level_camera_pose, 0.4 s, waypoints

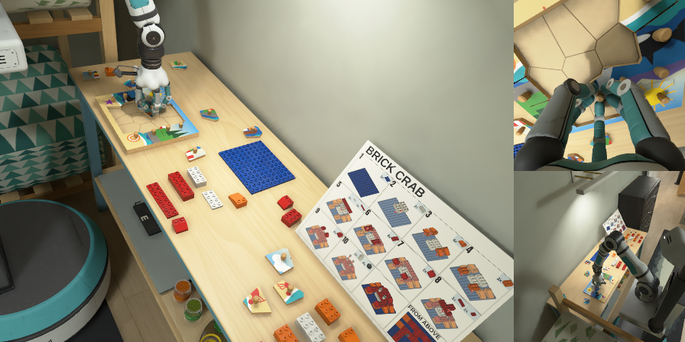R -220 754 1082, 0 100 0, 67 0 74, 21, tips 0 -16 146, 16 -5 146, 12 16 146, -11 16 146, -16 -5 146. Base. Camera 792, 11 67 74, 99 -16 0
R445688521500600500567500574021t500500500i500500500m500500500r500500500l500500500 B500500500

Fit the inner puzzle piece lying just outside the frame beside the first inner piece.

R445682521500600500567500574050t500485500i514495500m508511500r491511500l486496500 B500499500
